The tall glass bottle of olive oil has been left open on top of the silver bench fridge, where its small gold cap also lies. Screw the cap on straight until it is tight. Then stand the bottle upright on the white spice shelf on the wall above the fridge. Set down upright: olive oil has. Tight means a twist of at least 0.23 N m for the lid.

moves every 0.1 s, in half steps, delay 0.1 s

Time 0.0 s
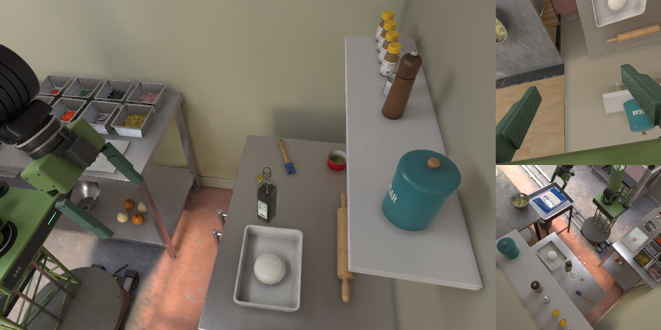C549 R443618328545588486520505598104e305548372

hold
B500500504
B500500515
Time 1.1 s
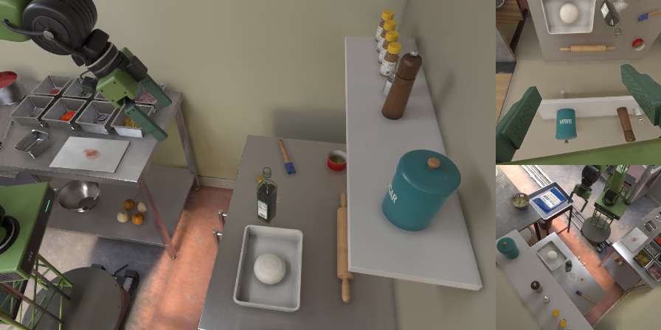C549 R451618392547588502486505599104e306548387

B500500556
B500500545
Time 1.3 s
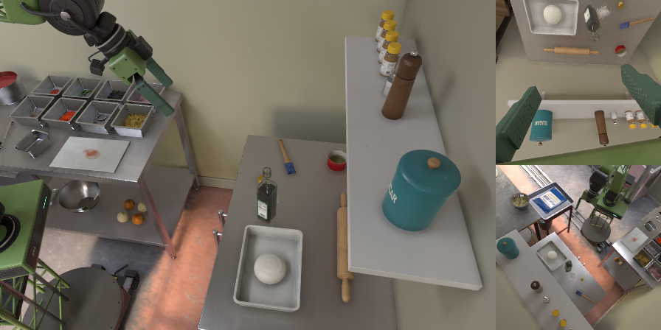C549 R449618409547588506477505597104e306548391

B500500530
B500500514
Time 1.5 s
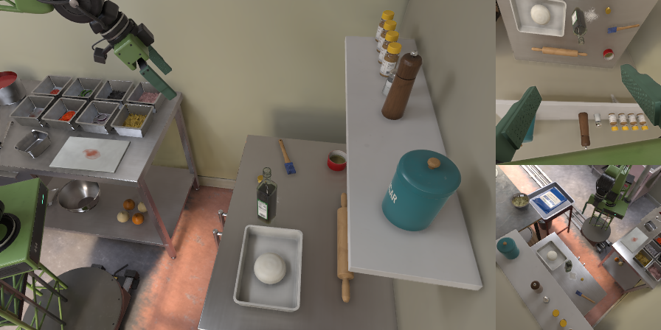C549 R448618419547588509472505596104e305548394

hold
hold
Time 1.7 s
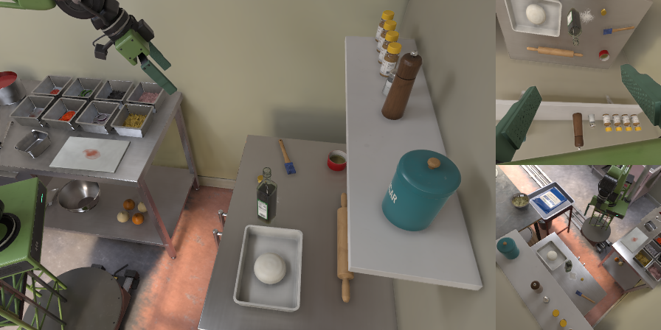C549 R448618420547588509472505596104e305548394

hold
hold
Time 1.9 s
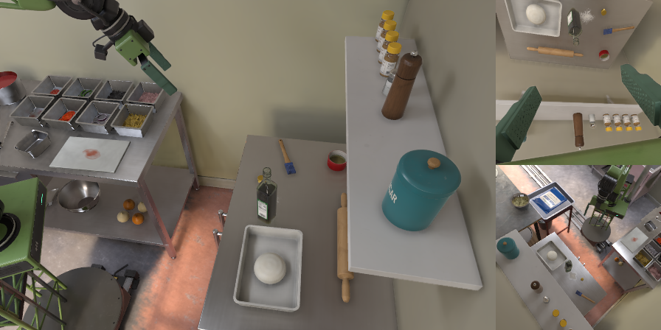C549 R448618419547588509472505596104e305548394

R503512502496492499500
R505526506491482498500
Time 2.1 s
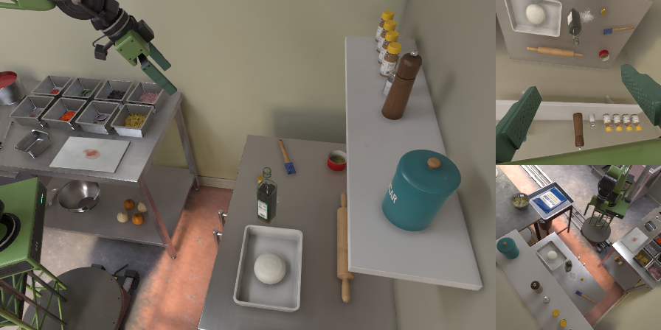C549 R448618420547588509470506595104e306548394

R508538509487474497500
R508544509485470496500
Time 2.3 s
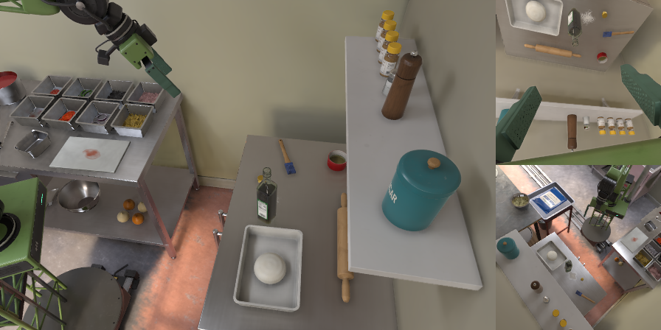C549 R449623421546588509461511591104e307548394

R508546509484468495500
R510546510484468495500
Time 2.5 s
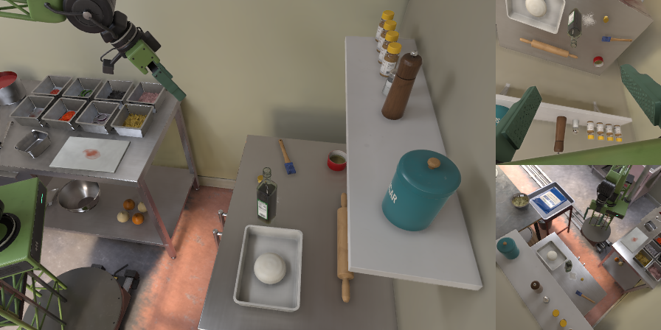C549 R450628421547588510451517585104e309548395

R509548512482468496500
R509548512482468496500
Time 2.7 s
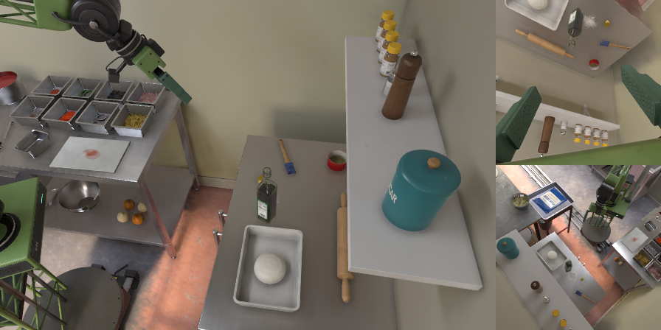C549 R451633423547588510441523577104e311549395

R510548510484468498500
R510546510485468496500
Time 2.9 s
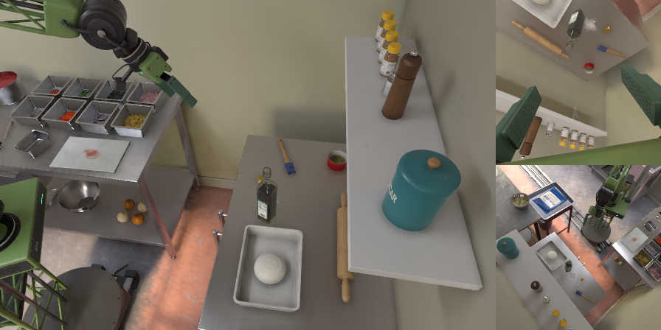C549 R452638424547588510432528568104e314550396

R510548510484468495500
R510548510484466495500
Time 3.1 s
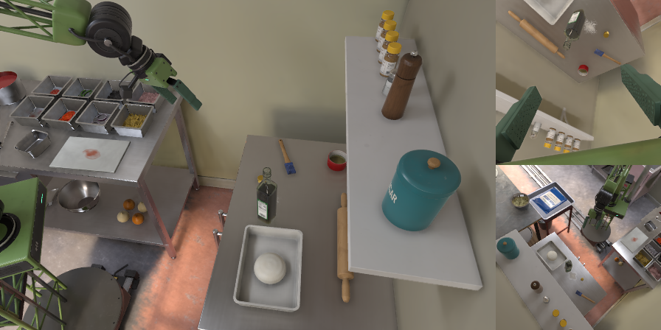C549 R453643425547588510425534557104e316550397

R510548510482466496500
R510548510482468496500
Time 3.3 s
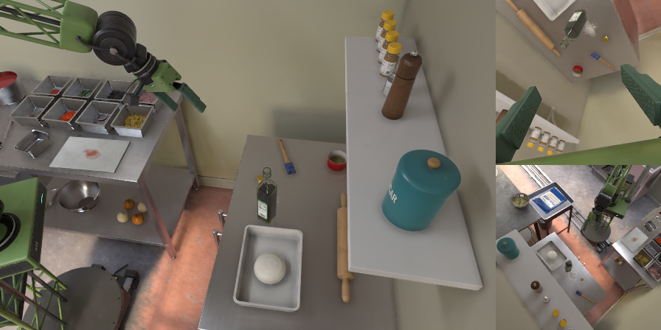C549 R454648426547588510419538545104e319551398

R509546512484468495500
R510548510484468495500
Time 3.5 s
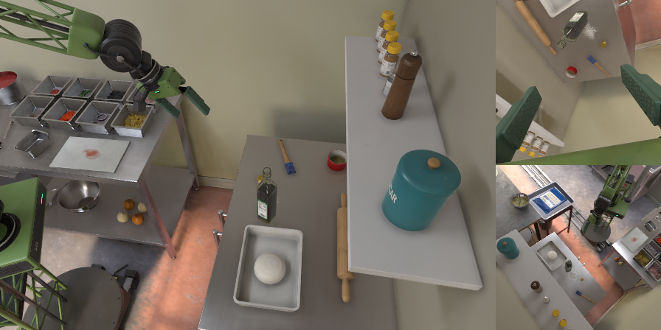C549 R455653427547587511415542532104e322552398

R510548510484468495500
R511548511482468496500
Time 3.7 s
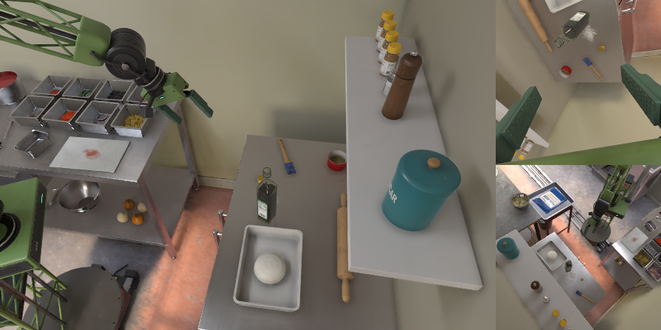C549 R456659428548587511413545519104e325553399

R511548511482468496500
R514550511485468496500
